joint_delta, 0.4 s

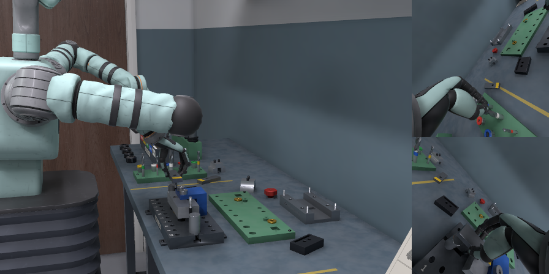R joints 80 28 -82 118 80 -118 146, 387 19 116, 1 -1 -100, 100 1 1, 23, tips 13 22 104, 20 57 105, 5 57 105. L joints 68 99 -81 127 73 -43 58, 424 328 154, 0 0 -100, -97 26 0, 0, tips 12 -34 103, 15 -43 105, 6 -37 57. Torso joints 311. Base. Camera 105 -1322 500, 27 94 -20, 96 -27 -1

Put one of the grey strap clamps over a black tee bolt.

R490497494495483507495485t502519494i498489497m500491497 Lt500497500i500502499m500500500 B500500500
